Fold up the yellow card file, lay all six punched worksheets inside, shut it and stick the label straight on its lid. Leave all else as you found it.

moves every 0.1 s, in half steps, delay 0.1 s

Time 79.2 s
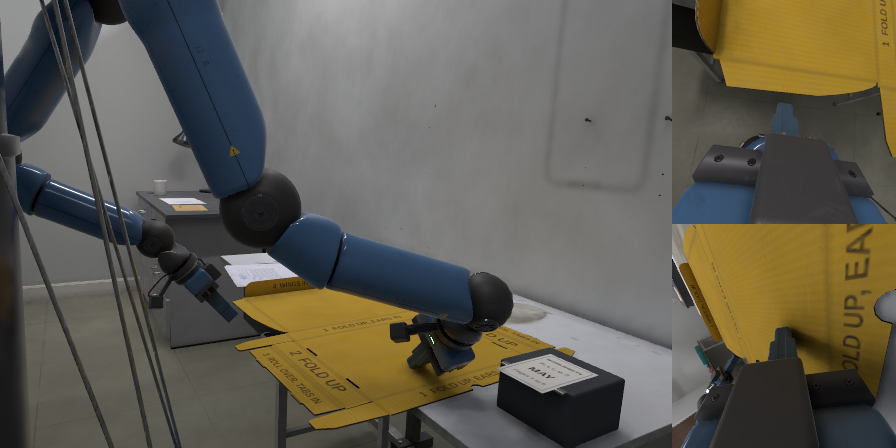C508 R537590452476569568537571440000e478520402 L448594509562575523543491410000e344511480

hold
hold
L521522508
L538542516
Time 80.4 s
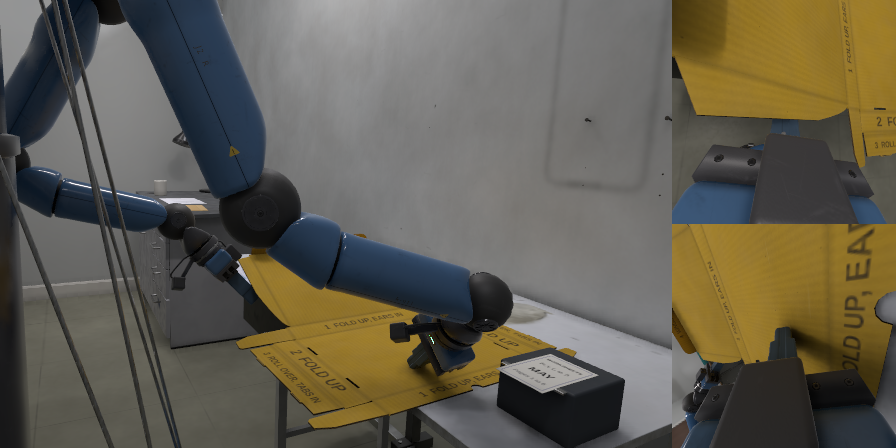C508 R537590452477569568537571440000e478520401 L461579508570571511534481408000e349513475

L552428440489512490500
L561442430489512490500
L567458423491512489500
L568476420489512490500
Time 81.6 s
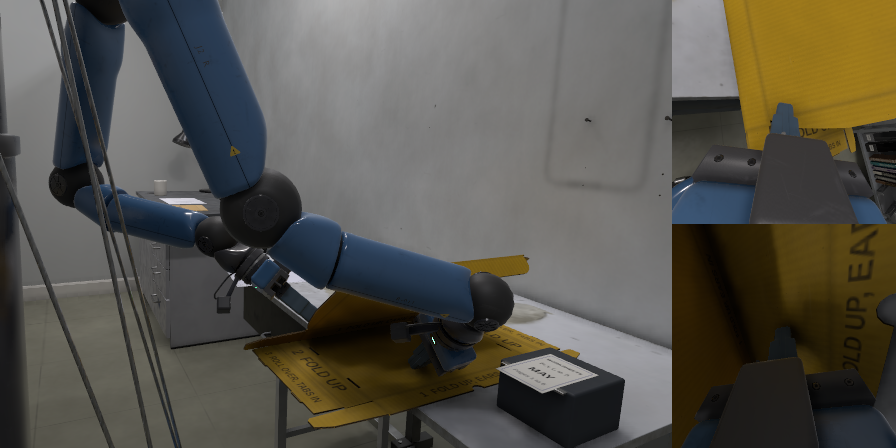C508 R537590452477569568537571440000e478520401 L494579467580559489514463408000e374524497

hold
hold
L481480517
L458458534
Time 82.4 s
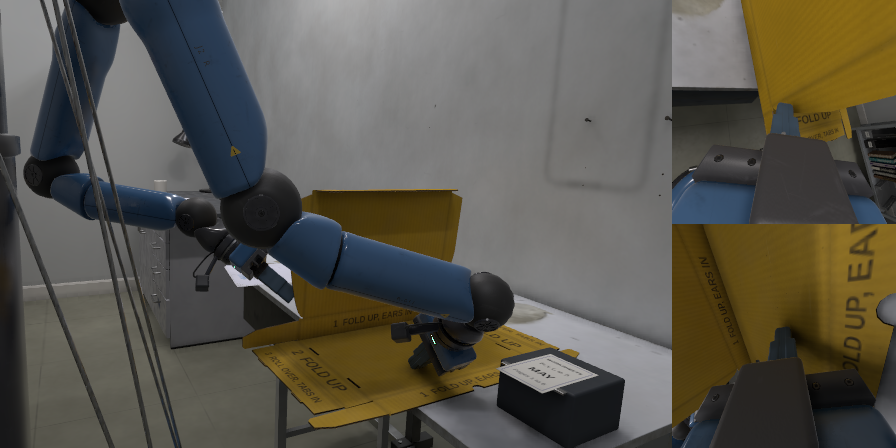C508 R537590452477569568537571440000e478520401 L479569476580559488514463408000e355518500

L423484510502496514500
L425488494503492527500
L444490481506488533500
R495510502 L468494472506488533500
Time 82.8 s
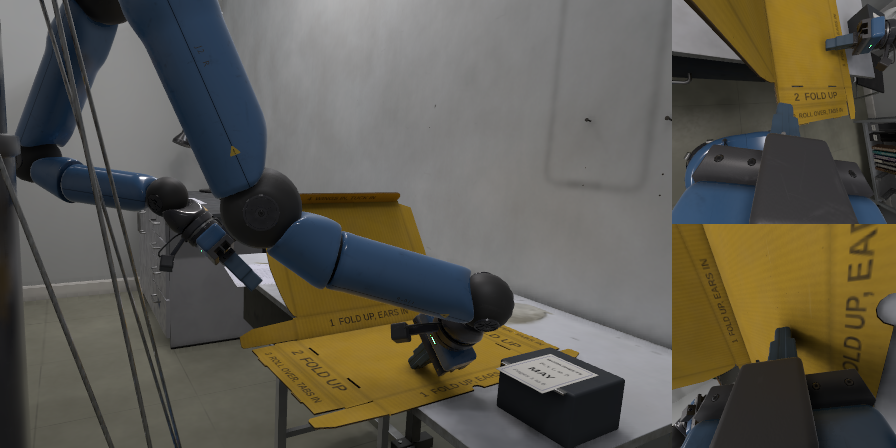C508 R537590452477569568537571440000e478520401 L462566475569572494524469408000e349513510

R495482502 L511504460504490529500
R494452496 L551510447504490529500
R491456465498502496500 L570512441504490529500
R484480428498504495500 L575514441505492526500
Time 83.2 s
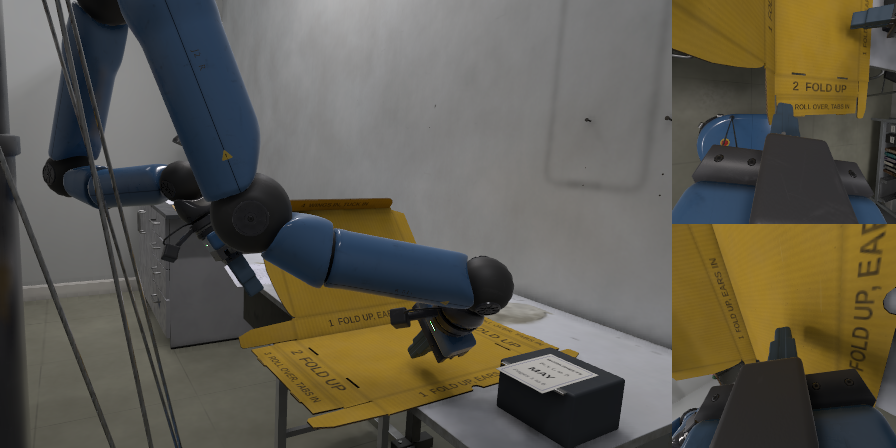C508 R536583449478571567537570439000e472522400 L471568465552585501537478410000e371523504

R479494413497504493500 L579516450504492524500
R479496413499504492500 L581518465502492525500
R479498413497504493500 L583524490503492521500
R480498415497502493500 L585530511502494519500
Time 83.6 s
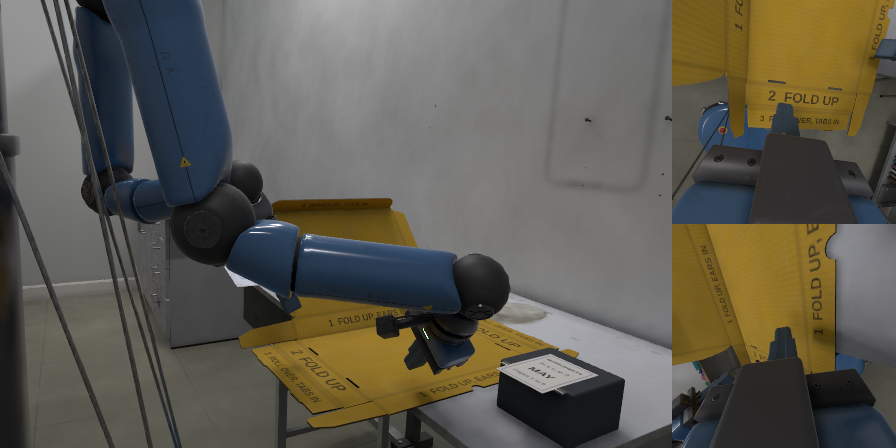C508 R532582430485573566539566436000e462525396 L489572457536593506546488412000e396526490

R482502418497502493500 L587532525501494517500
R487514425498504495500 L588532531503494516500
R494540441 L588534531503494516500
R502558460 L584536531503496516500
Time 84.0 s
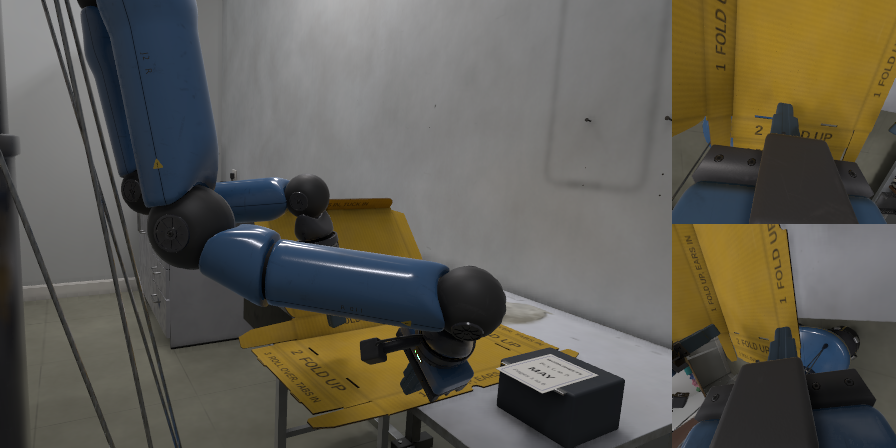C508 R529586414489574566540564435000e459525393 L508580464523597509551496414000e419522483

R505542481 L562546523503496512500
R502514495497500499500 L536552513501498506500
L511542506
L499526503
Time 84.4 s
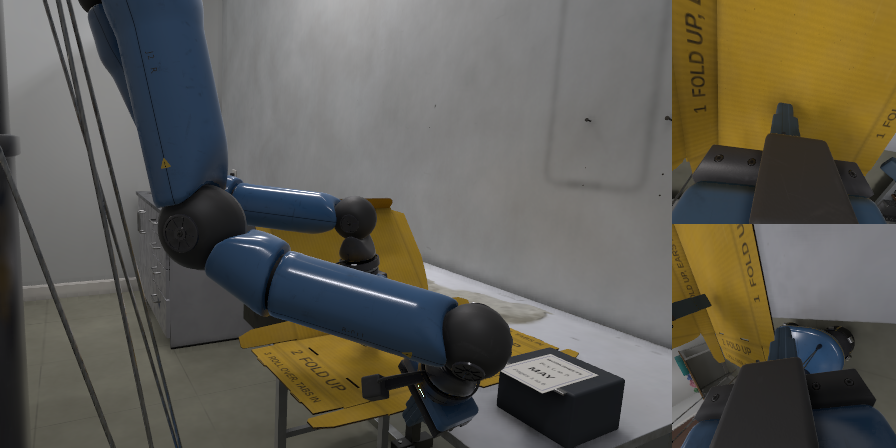C508 R530592411489575566541564434000e462525392 L518590467516598510552500415000e432517481

L498518501
L500520500
hold
R504504500
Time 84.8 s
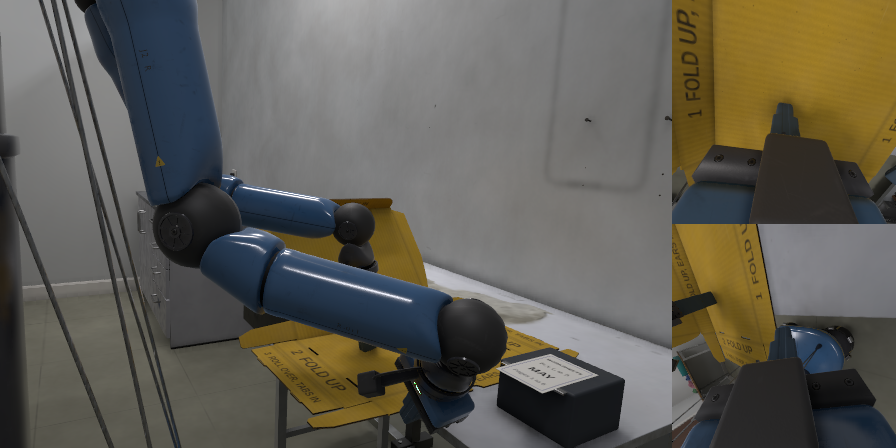C508 R529591411489575565541563434000e461524392 L518591467517598510552500415000e433516481

hold
hold
hold
hold
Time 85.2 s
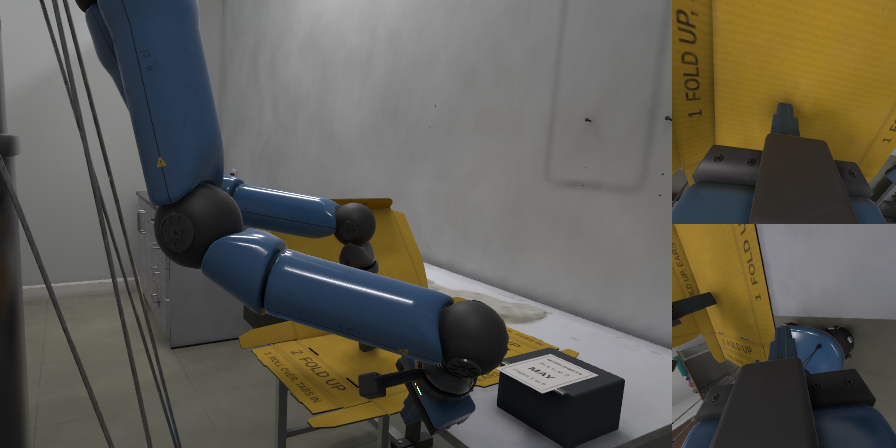C508 R529591411489575565541563434000e462524392 L518591467516598510552500415000e433516481

R504502500
R508504499
hold
hold
hold
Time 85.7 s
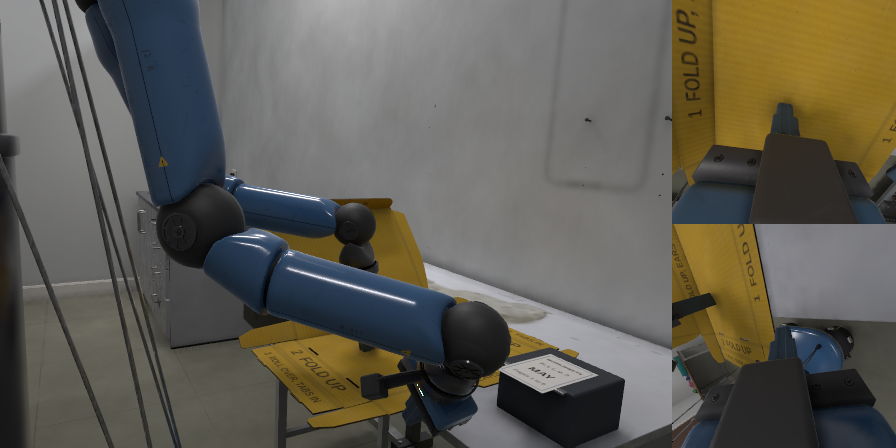C508 R530592411489575565541563434000e462524392 L518591467516598510552500415000e433516481

R496522517501502502500
R489536531501504502500
R490510526
R494474516
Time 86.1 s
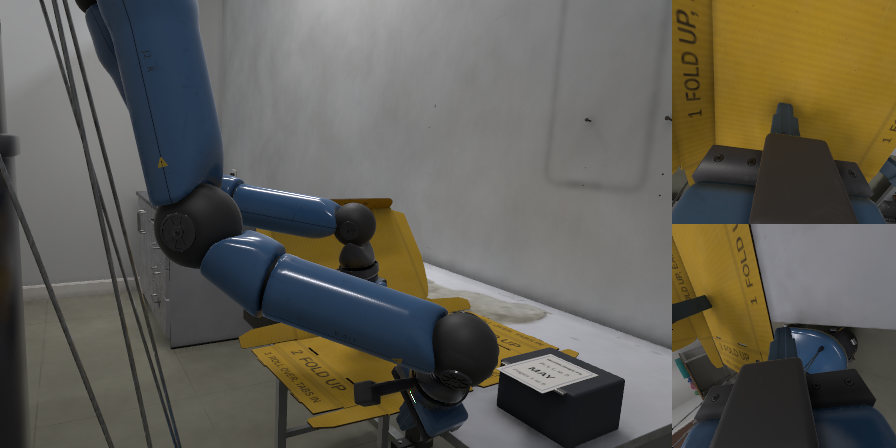C508 R528595416490575566539564434000e460525393 L518591467516598510552500415000e433516481

R495458518
R488458527 L499520498
R480466539
R472480551
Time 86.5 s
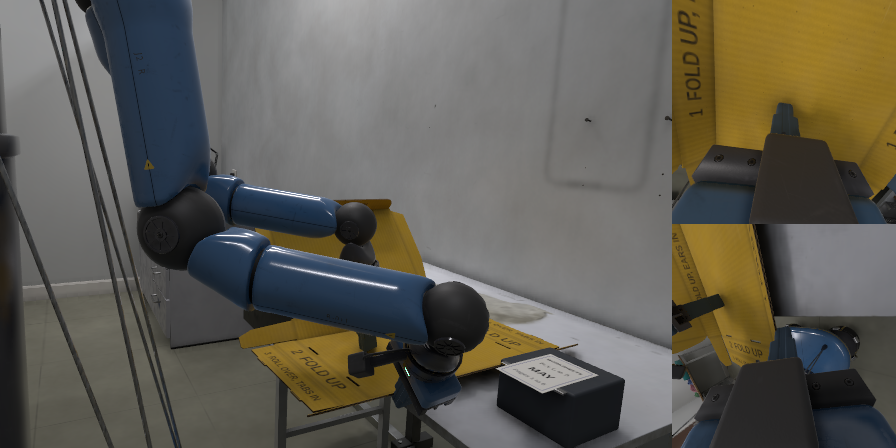C508 R526587419491576565539562433000e454526395 L518591467516598511552501415000e433516481

R470494555
R469510558
R470524555
R473526549
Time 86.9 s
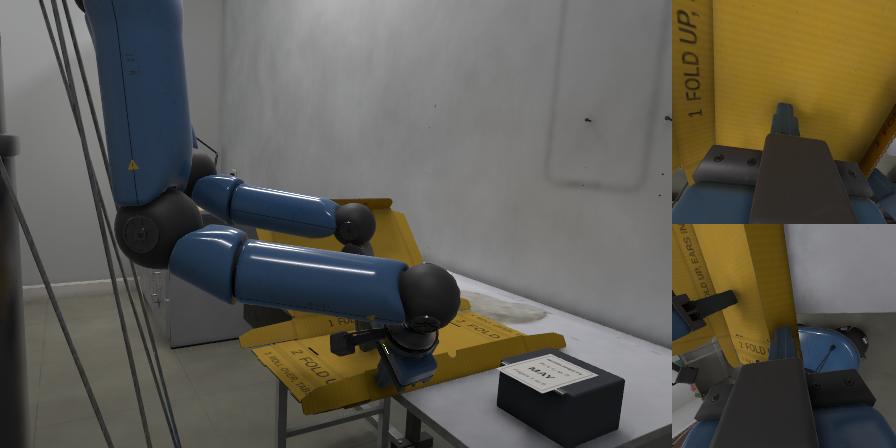C508 R520587429491576565540562433000e448526396 L518591468516598511552501415000e433516481

R482518534
R488518523
L497522493
R495514518
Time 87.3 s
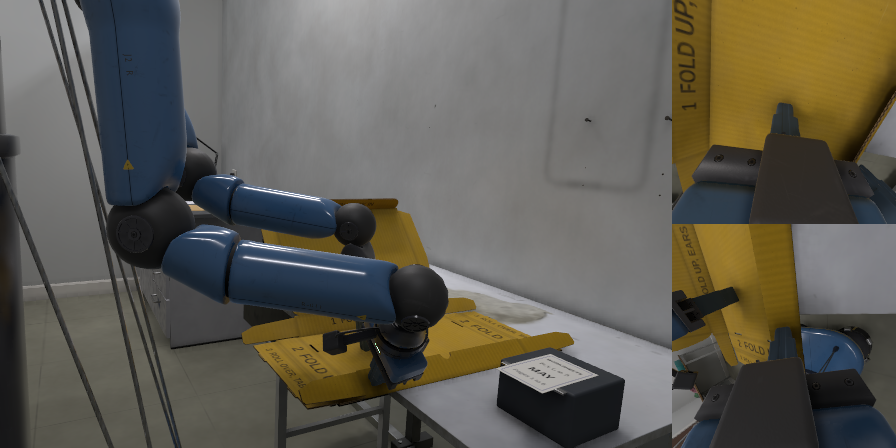C508 R519588431491575565540563433000e447526397 L518591468517598512552501415000e433516481

R507498512
R524480505
R539468494
R541470478
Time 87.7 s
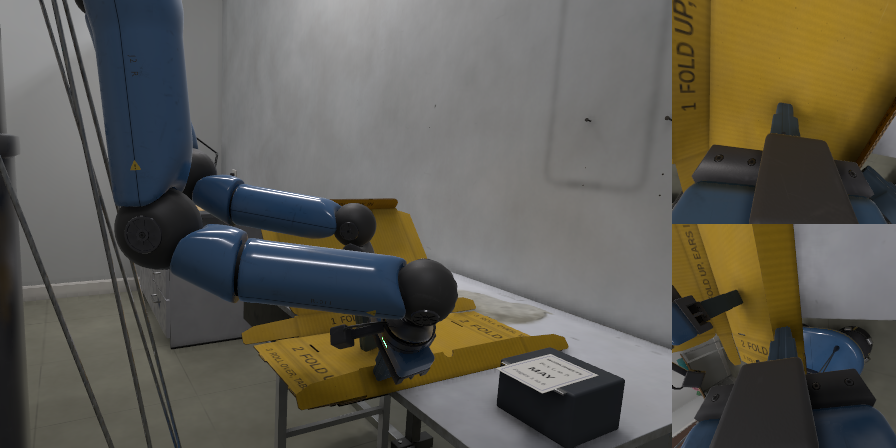C508 R523584430489575565540563434000e451526396 L518591468517598511552500415000e433516481

R543476468497502499500
R545480467491500500500
R550478480481498497500
R558476499472496495511
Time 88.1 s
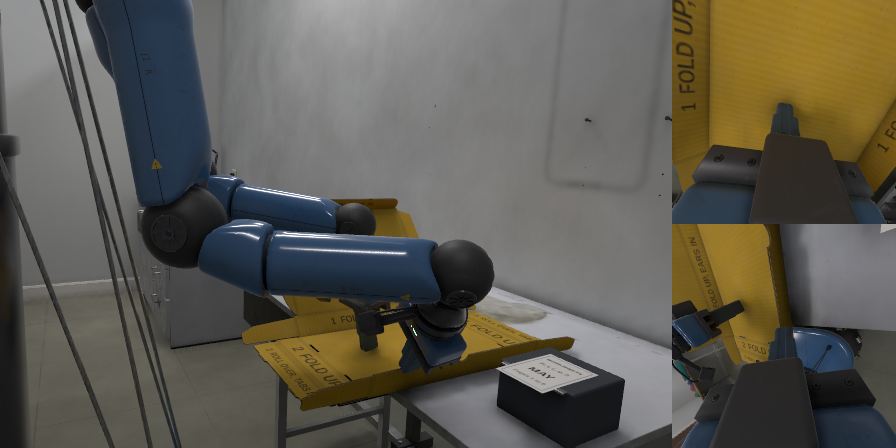C508 R532578424490580560541558429000e459525396 L518591468517598511552500415000e433516481

R563482518468494497500
R566492537468494497525
R570498550470496496500
R571502556472496495532
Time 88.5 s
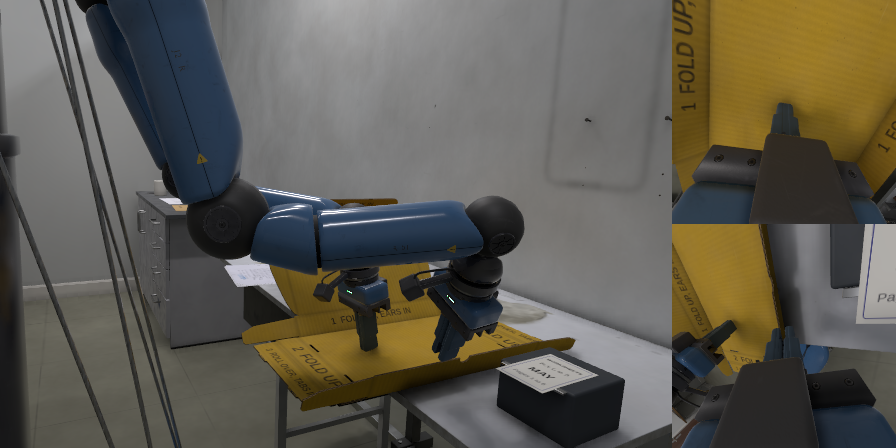C508 R547575432491592538545538419021e473522400 L518591468517598511552500415000e433516481

R572502560472496495500
R573502562470496496517
R573500562470496496500
R569500557473496494500
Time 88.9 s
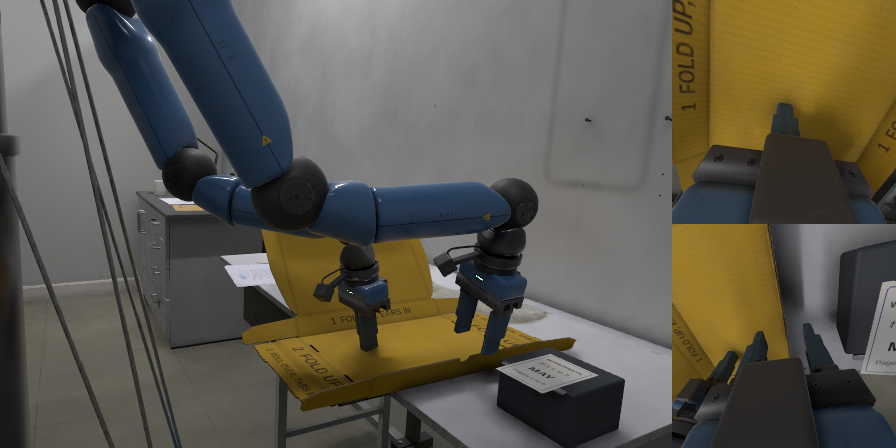C508 R562575445493599516549517415052e491512411 L518591468517598511552500415000e433516481

R541500534483496496500
hold
R503502497
hold
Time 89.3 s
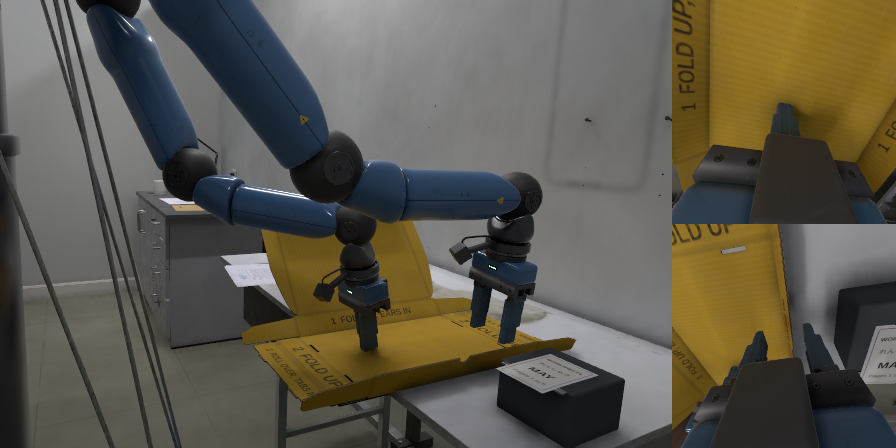C508 R567575450495600508551510414052e497507417 L518591468517598511552500415000e433516481

R502510499502502499488
R501548502500506500500
R500580504500508500483
R495558509
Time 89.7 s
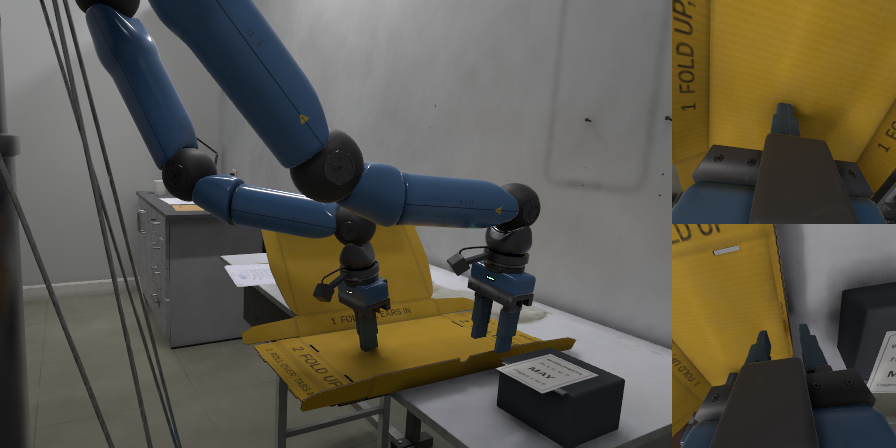C508 R567584450495600508548510413035e498506417 L518591468517598511552500415000e433516481

R493520514502502499495
R494504516
R494502516500500500490 L496514495
R498504505 L496478495
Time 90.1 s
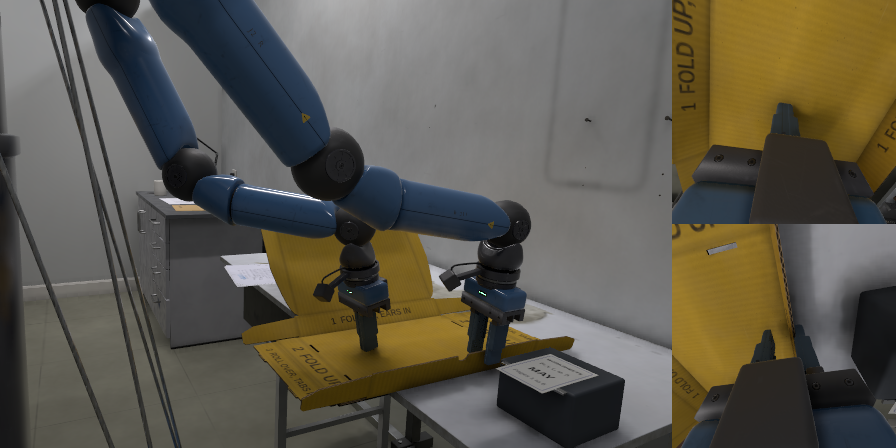C508 R565587453496600509547510412021e497506418 L518591468517598511552500415000e433516481

R503502497501500502489 L489438496
R505498491 L457428501
R502498490500500500491 L414448507500502500500
R502498490 L394460512
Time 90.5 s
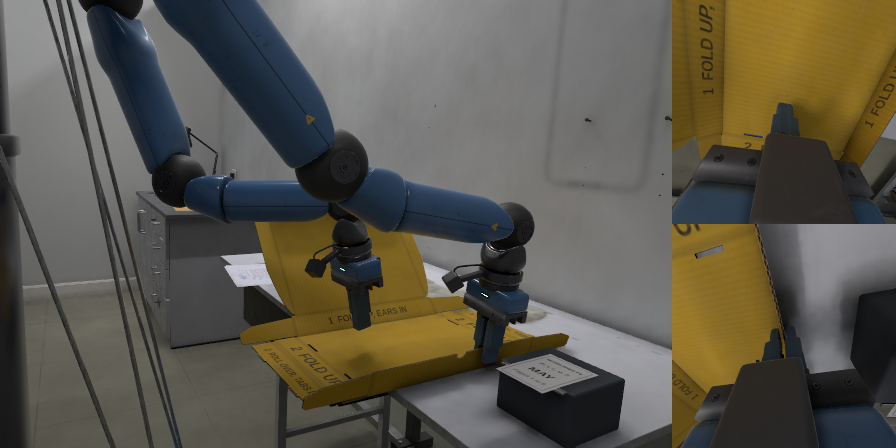C508 R566587452495599509547510412003e498506418 L509578468517598510552500414000e422521483

R503498492 L392460513500502500500
R504500494 L396462511500504500500
L397462508501504502500
R502500499 L395462509501504502500
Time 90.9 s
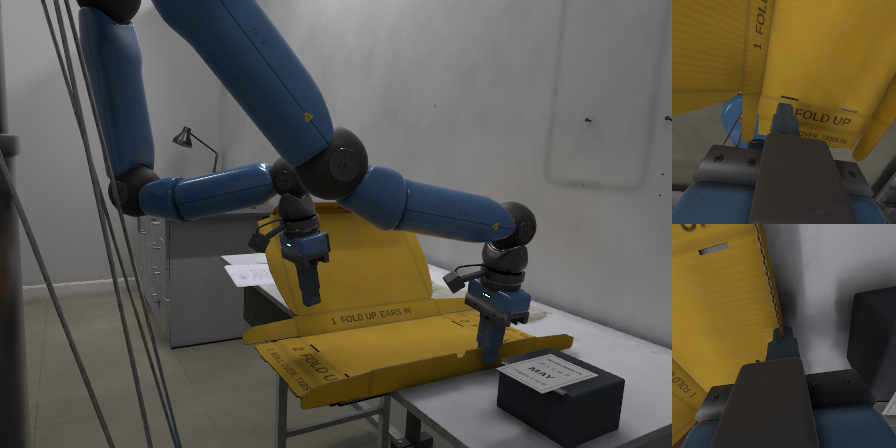C508 R567587451495599509547511412003e498506417 L486569470517598509549499413000e401526489

L394460512
L394460512501502502500
R496500502 L402464510501502502500
R486500502500508500500 L440478507
